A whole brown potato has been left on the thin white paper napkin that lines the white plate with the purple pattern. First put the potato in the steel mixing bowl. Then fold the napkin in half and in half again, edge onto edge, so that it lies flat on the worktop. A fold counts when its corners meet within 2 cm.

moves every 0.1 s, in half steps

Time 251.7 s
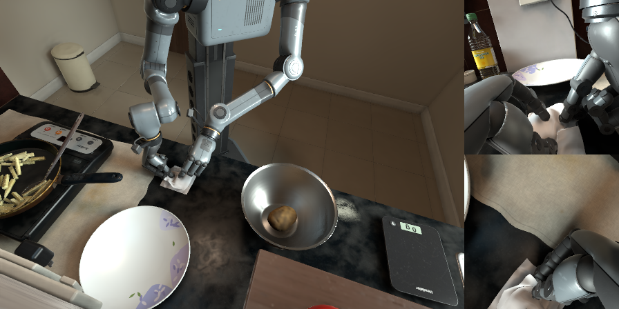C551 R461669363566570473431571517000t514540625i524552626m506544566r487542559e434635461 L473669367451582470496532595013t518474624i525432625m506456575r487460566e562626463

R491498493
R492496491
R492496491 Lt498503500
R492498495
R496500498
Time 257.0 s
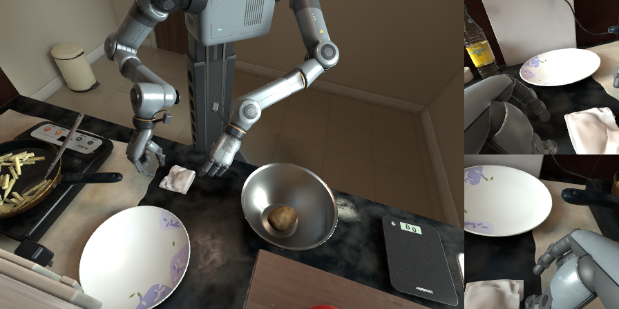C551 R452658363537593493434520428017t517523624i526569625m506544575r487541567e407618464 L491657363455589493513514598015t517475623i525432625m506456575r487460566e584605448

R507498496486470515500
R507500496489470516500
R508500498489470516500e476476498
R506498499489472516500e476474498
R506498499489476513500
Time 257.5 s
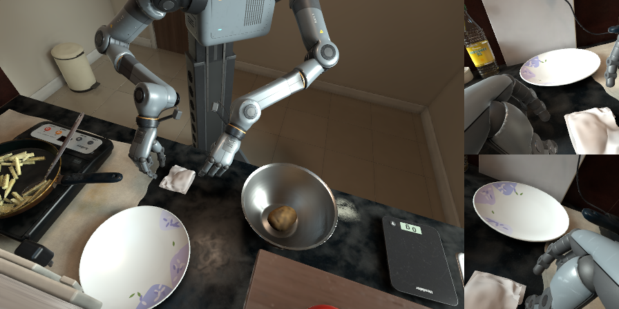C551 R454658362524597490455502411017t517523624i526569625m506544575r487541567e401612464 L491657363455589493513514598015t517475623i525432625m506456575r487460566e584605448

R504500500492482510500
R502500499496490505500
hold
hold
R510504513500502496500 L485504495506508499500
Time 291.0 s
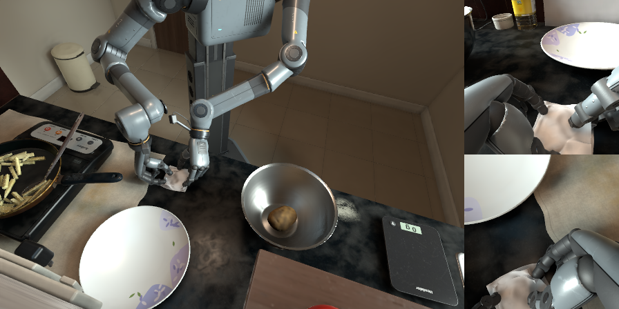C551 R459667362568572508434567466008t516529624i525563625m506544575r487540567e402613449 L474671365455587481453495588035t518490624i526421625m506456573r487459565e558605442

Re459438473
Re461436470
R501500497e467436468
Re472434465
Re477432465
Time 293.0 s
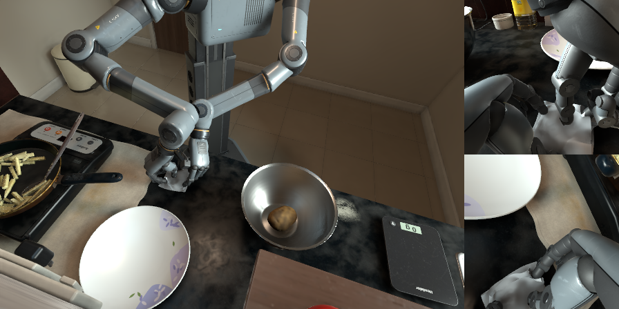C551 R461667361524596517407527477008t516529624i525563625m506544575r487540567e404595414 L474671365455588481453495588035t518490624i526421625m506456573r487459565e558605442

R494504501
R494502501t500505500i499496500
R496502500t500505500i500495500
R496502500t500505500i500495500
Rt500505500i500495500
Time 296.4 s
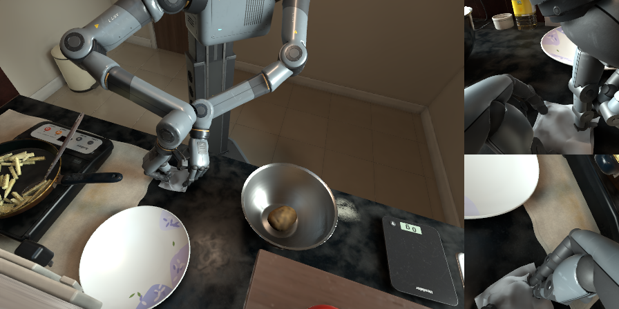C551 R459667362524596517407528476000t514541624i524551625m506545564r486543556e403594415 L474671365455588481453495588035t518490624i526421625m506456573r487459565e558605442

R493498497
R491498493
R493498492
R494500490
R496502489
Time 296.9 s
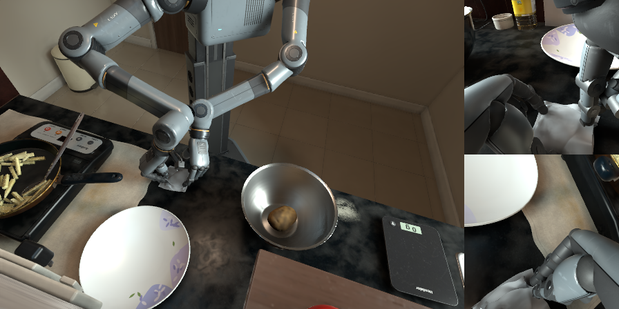C551 R457667360524596517407528476000t514541624i524551625m506545564r486543556e402593415 L474671365455588481453495588035t518490624i526421625m506456573r487459565e558605442

R497502490
R499502494
hold
hold
R496504498500498488500
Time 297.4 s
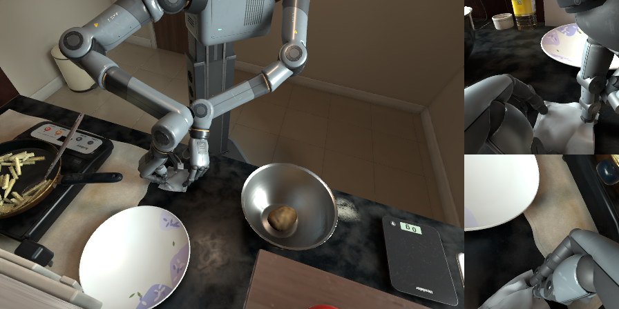C551 R457667359525595517407529476000t514541624i524551625m506545564r486543556e402593415 L474671365455587481453495588035t518490624i526421625m506456573r487459565e558605442

R492506498501498474500
R490506499499498468500
R492504498499496468500
R492504498499496468500
R492506495500496469500
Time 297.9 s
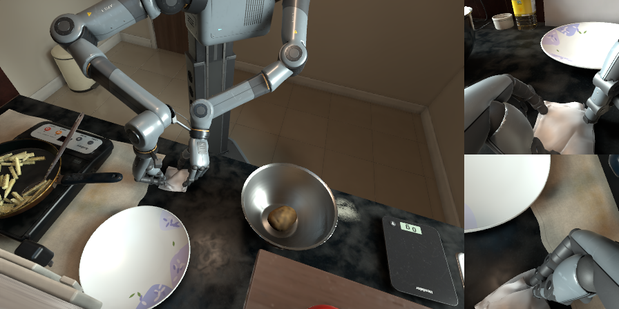C551 R456668358551584518420554474000t514542624i524551625m506545564r486543556e396588423 L474671365455588481453495588035t518490624i526421625m506456573r487459565e558605442

R493506497500496469500
R492506498499498470500e485490525
R495504499500500481500
R498502497500500493500
hold
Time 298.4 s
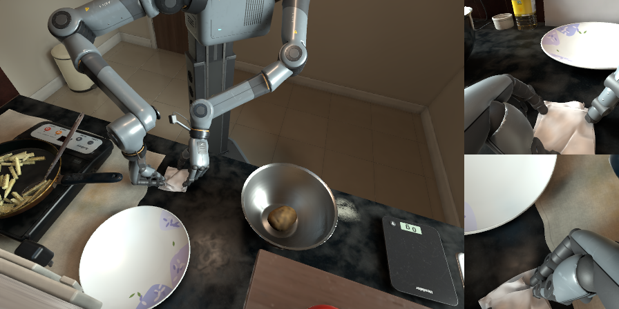C551 R455669358565574519431567472000t514542624i524551625m506545564r486543556e393587428 L474671365455588481453495588035t518490624i526421625m506456573r487459565e558605442

R500500500
R500500500
hold
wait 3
R499498498
R499496498t504508498i500493497m500499502r500499502
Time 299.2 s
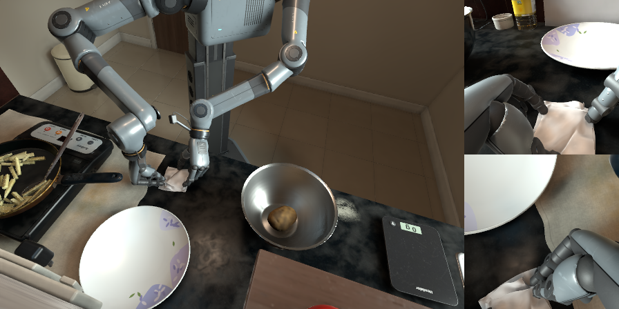C551 R455668358564574519431567472000t514542624i524551625m506545564r486543556e393587428 L474671365455588481453495588035t518490624i526421625m506456573r487459565e558605442

R499496498t503498499i500502499m500499507r500498506
R498496497t503491499i501511501m500500508
R497494495t503490499i501510500m500500506r500499505
R496490493t503491499i501509499m500500505r500500506
R500478493t500496500i500503499m500499504
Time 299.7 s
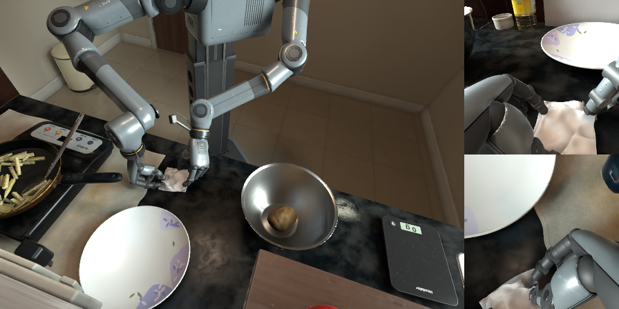C551 R455666357564574519431567472003t517533623i525560625m506544572r487541563e392586428 L474671365455588481453495588035t518490624i526421625m506456573r487459565e558605442

R507468491t500499500r500500503
R527472491i500499501m500500501
R545484490
R552494490i500499500
R548500490
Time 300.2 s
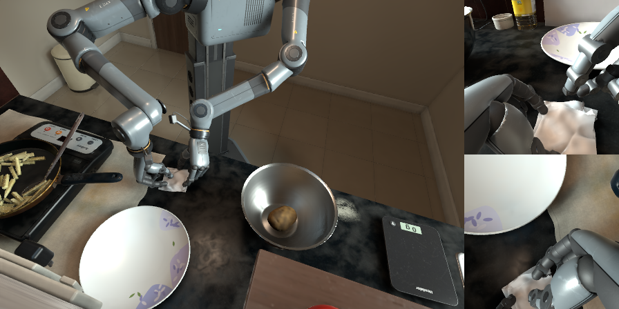C551 R463661355564574519431567472004t517532623i525561625m506544575r487541566e395587424 L474671365455588481453495588035t518490624i526421625m506456573r487459565e558605442

R526502494
hold
R500500500
hold
R502504499
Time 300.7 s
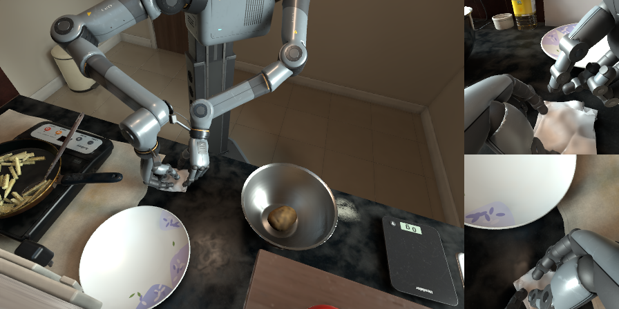C551 R466661354564574519431567472004t517532623i525560625m506544575r487541566e396589422 L474671365455588481453495588035t518490624i526421625m506456573r487459565e558605442

R505518501
R512532505
R508532505
R501524502
R489514502
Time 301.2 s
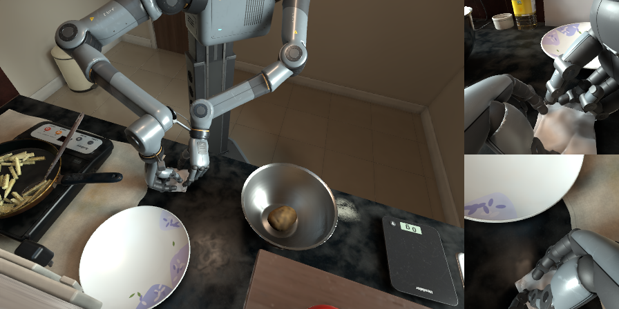C551 R468667355564574519431567472004t517532623i525560625m506544575r487541566e398592422 L474671365455588481453495588035t518490624i526421625m506456573r487459565e558605442

R482506501
R480502502
R480502502
R480500502
R479500501
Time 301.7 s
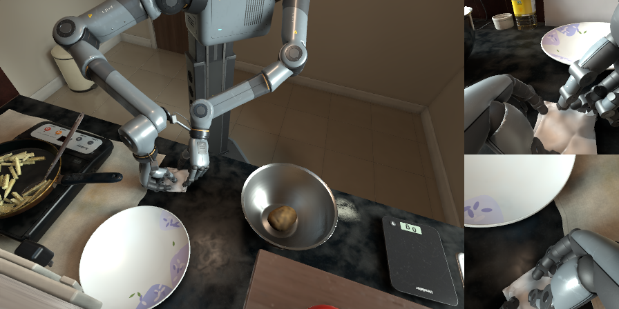C551 R463668356564574519431567472004t517532623i525560625m506544575r487541566e396590424 L474671365455588481453495588035t518490624i526421625m506456573r487459565e558605442

R482500501
R482502501
R482500501
R482498501
R488484500
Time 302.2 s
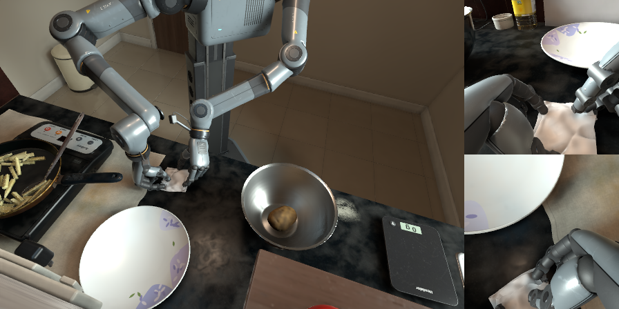C551 R458668357564574519431567472004t517532623i525560625m506544575r487541566e394588426 L474671365455588481453495588035t518490624i526421625m506456573r487459565e558605442

R497468499e492470498
R503466510e491470501
R508472521
R511484531
R513492530
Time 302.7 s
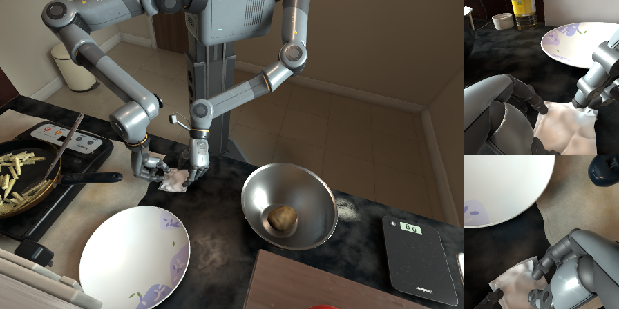C551 R459660361564574519431567472004t517532623i525560625m506544575r487541566e391581428 L474671365455587481453495588035t518490624i526421625m506456573r487459565e558605442

R509498518
hold
R500502500
hold
R499504498
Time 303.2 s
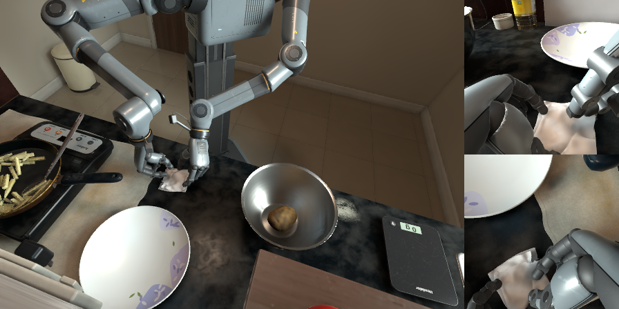C551 R460660363564574519431567472004t517532623i525560625m506544575r487541566e390581429 L474671365455588481453495588035t518490624i526421625m506456573r487459565e558605442

R497516495
R495528491
R496530493
R496524493
R498516492
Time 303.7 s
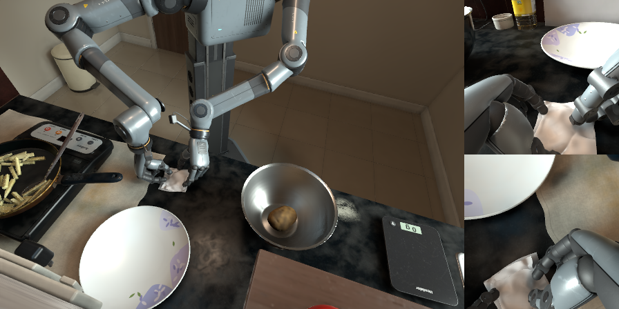C551 R459666362564574519431567472004t517532623i525560625m506544575r487541566e392584429 L474671365455588481453495588035t518490624i526421625m506456573r487459565e558605442

R497512490
R496508489
R493506488
R492504486
R493498488
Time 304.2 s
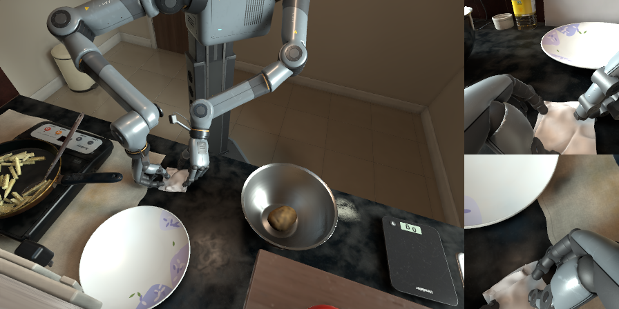C551 R457668359564574519431567472004t517532623i525560625m506544575r487541566e393586428 L474671365455588481453495588035t518490624i526421625m506456573r487459565e558605442

R494484490
R493468492
R479458496
R465456495
R460462496
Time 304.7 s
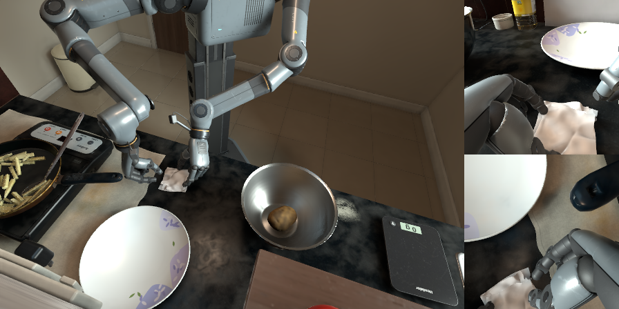C551 R452658357564574519431567472004t517532623i525560625m506544575r487541566e390580429 L474671365455587481453495588035t518490624i526421625m506456573r487459565e558605442

R463468496
R477484497
hold
R501500497
hold
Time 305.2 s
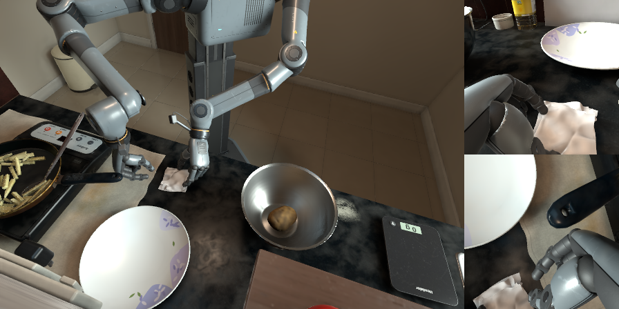C551 R448655357564574519431567472004t517532623i525560625m506544575r487541566e389577431 L474671365455588481453495588035t518490624i526421625m506456573r487459565e558605442

hold
L502494499
L502480499
L503468498
L513464499t500504500i501494500m500500502r500500501e523472484
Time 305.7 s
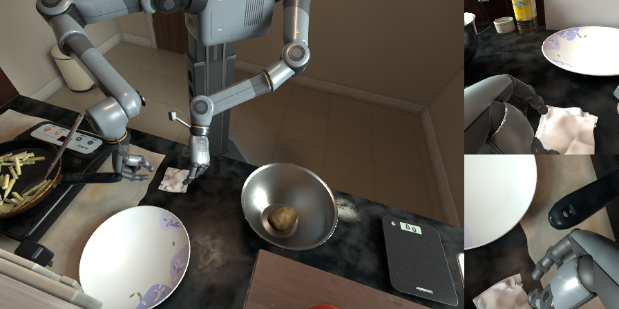C551 R448655357564574519431567472004t517532623i525560625m506544575r487541566e389577431 L474666365456588481453495588034t517489624i527420625m506456573r487459565e559604441

L525464499t500505500e536460479
L536464497e544466483
Re499494498 L536470497e540480493
L527476498i500499500e530488499
L514486501e516494500
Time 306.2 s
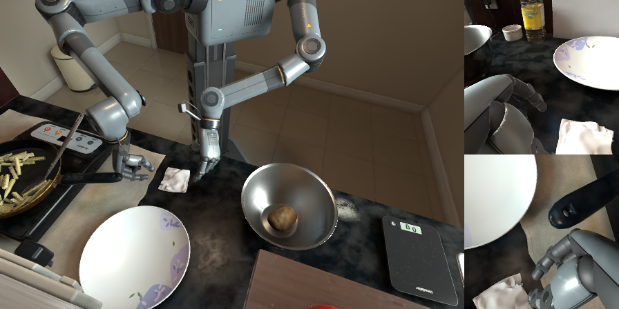C551 R448655357564574519431567472004t517532623i525560625m506544575r487541566e389576431 L482658364456588481452495588042t517493624i527415625m506456575r487459566e569597438

Le504498500
L500500500
hold
R501500502498498501500t500496500i500504500 L503500501t500503500i500497500
R505498504494494506500t500491500i501509500 L516494507495504496500t500508500i501492500
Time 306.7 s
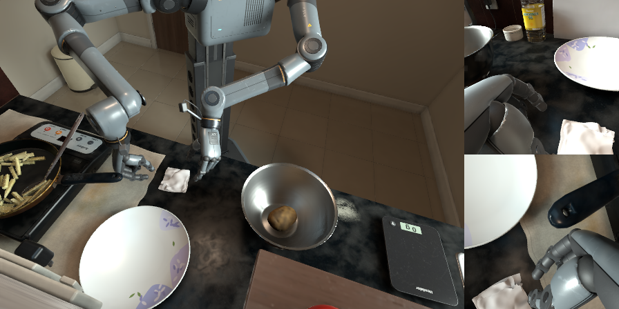C551 R448655357564575519431566471006t517530623i525562625m506544575r487541566e389576431 L483658364456588481453496588044t517495624i527413625m506456575r487459566e570597438

R507496508491490512500t500487500i501513500 L530486515492512491500
R512494512486484520500 L545478525487518487500
R514494512481480523500 L555474530485522483500e567468507
R518494515481480523500 L560474534483524480500e568460508
R518496515481480523500 L556474536484522481500e566462514
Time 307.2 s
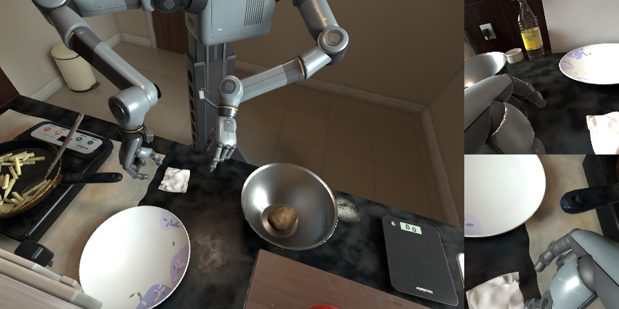C551 R450654360545588516426547451024t517519623i526574625m506544575r487541566e389571430 L497652372466591476471514595054t517501624i528407625m506456575r487459566e585590440

R518498515482478525500 L552478537486522480500e559466516
R519498517482478525500 L549480539487522478500e551466516
R520498518481480523500 L545480541487522478500e547462516
R522498517481480523500 L544482543487522478500e543464518
R523500519479478524500 L543482544487522478500e543464521
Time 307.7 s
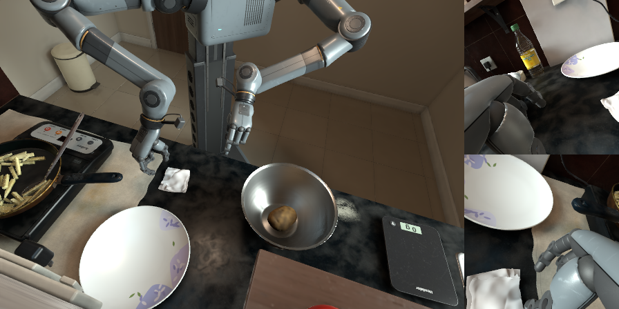C551 R455654364521598506431519430024t517518623i526574625m506544575r487541566e390568425 L510646383479593469495530595054t517502624i528407625m506456575r487459566e599580445

R524502521478478522500 L542484543487520478500e541464522
R524504521477478520500 L535486535488516484500e530472519
R527504521479478519500 L524490525493510488500
R527504521478478518500 L512496512496506493500
R529506522476478519500 L502500503499502498500
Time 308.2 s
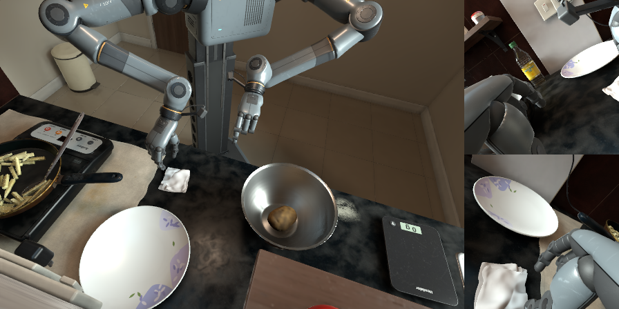C551 R461655369502599488446491416024t517518623i526574625m506544575r487541566e392578424 L517643389486592463509538592054t517502624i528406625m506456575r487459566e607574449

R531508521476478519500
R532510523476478519500
R533510524477480520500
R533510524479480519500
R526508520483482515500
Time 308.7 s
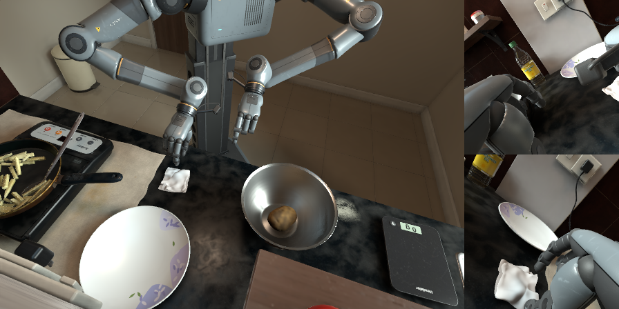C551 R469658375489593466467465412024t517518623i526574625m506544575r487541566e397594424 L517643389486592464509538592054t517502624i528406625m506456575r487459566e607574449

R517506513487488510500
R509504507493494504500
hold
hold
hold
Rt505502501i500504501m500500501
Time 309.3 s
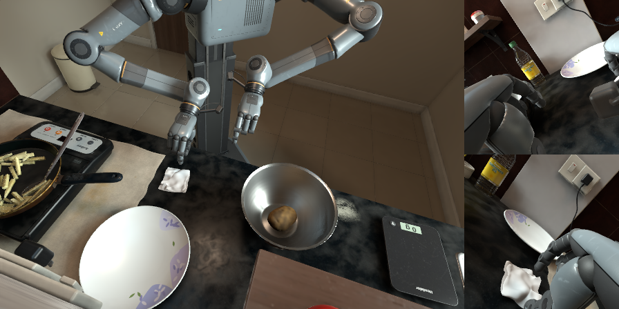C551 R471658376488592462472460413024t517518623i526574625m506544575r487541566e399597425 L517643389486592464509538592054t517502624i528407625m506456575r487459566e607574449

Rt528515499i502520500m500500515r500499507
Rt548536487i504541493m500529545r500509533
Rt549556470i506557477m500581543r497550552
Rt524565457i505546476m500602515r492593532
Rt497554461i503526482m500580488r491595499
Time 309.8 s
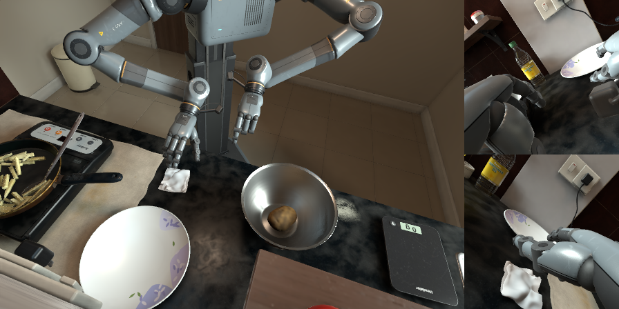C551 R471658376488592462472460413035t575580590i532634605m506628620r482604620e398597425 L517643389486592464509538592054t517502624i528406625m506456575r487459566e607574449

Rt486532477i501509492
Rt489513491i501506493m500512490
Rt493505497m500507493r499506494
R501514497t495503498
R499538491
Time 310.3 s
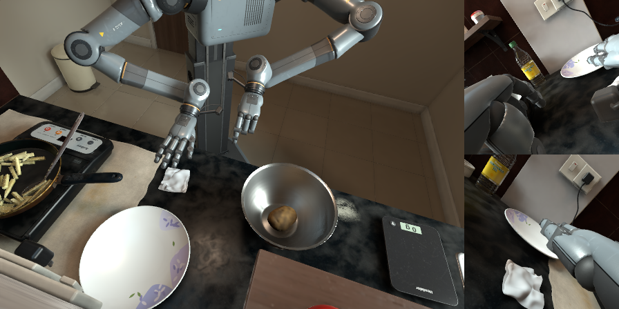C551 R471661375488592462472460413028t559603574i533642596m506652602r478644598e399598425 L517643389486592464509538592054t517502624i528407625m506456575r487459566e607574449

R497560488r500501499e513520499
R496574486e518526499
R495574484e517528501
R495562484e514524501
R496546486
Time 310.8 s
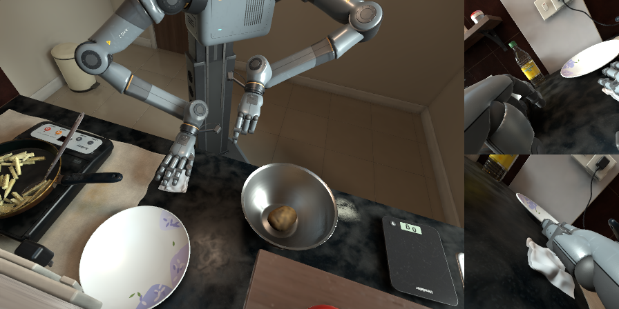C551 R470678371487592462472460413028t557603574i533642596m506653602r478644597e403605425 L517643389486592464509537592054t517502624i528406625m506456575r487459566e607574449

R496536486
R497530490
R497524495
R499520498
R499518498
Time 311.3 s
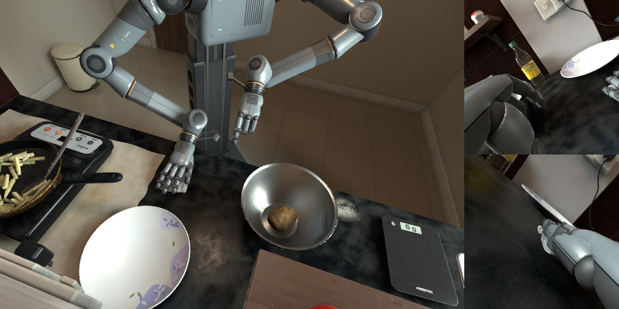C551 R469686369488592462472460413028t557603574i533642596m506653602r478644597e405608425 L517643389486592464509538592054t517502624i528406625m506456575r487459566e607574449

R500514500
hold
hold
R500500500
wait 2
R500480500
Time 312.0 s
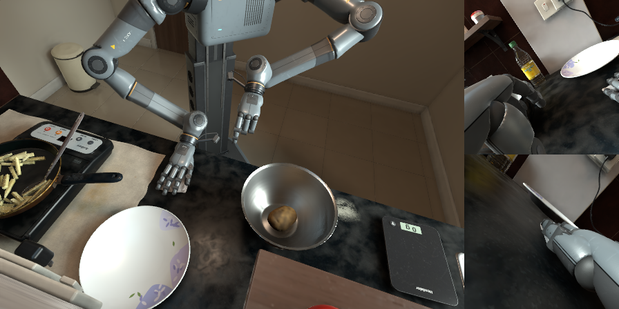C551 R469687369488592462472460413028t557603574i533643596m506653601r478644597e406609426 L517643389486592464509538592054t517502624i528406625m506456575r487459566e607574449

R500460500
R498450501e485472490
R497448507
R494444517502496499500
R490438529502490496500
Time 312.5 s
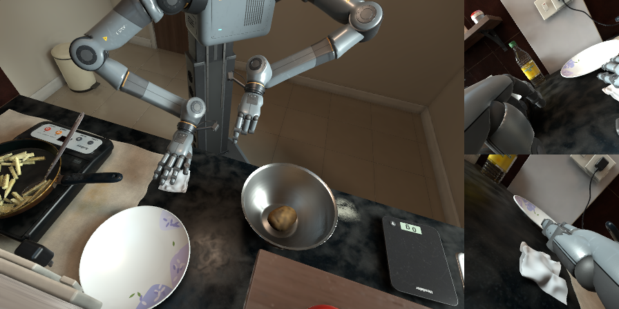C551 R468672372489592462474461412028t557603574i533643596m506653601r478644597e401601425 L517643389486592464509537592054t517502624i528406625m506456575r487459566e607574449

R483430542503488493500
R480424552503488493500e459406501
R479422554504486495500
R484428551506486494500e474392506
R503454540505488492500e474454543
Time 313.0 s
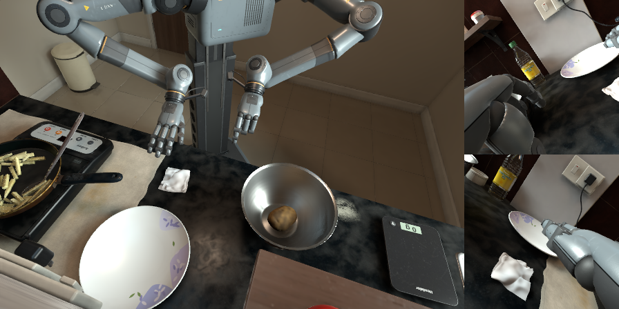C551 R464653385500594465483466408028t557603574i533643596m506653601r478644597e391575426 L517643389486592464509538592054t517502624i528406625m506456575r487459566e607574449

R501476521e471520596
R497486511502498499500e473562642
R494486510e491582677
R481484504497502502500e513572678
R479490501e516534609
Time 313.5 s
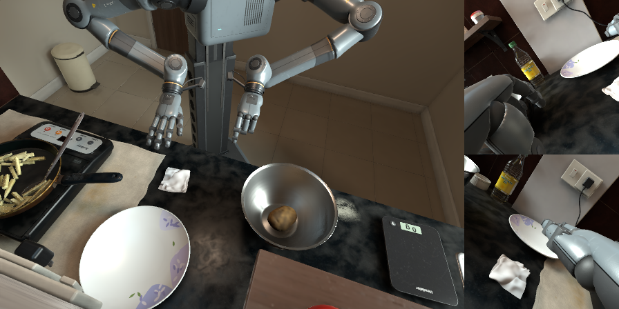C551 R463649388501594466484467407028t557603574i533643596m506653601r478644597e387588463 L517643390486592464509538592054t517502624i528406625m506456575r487459566e607574449

R490496499e507508540
Re502502508
R501502497500500500500
hold
hold
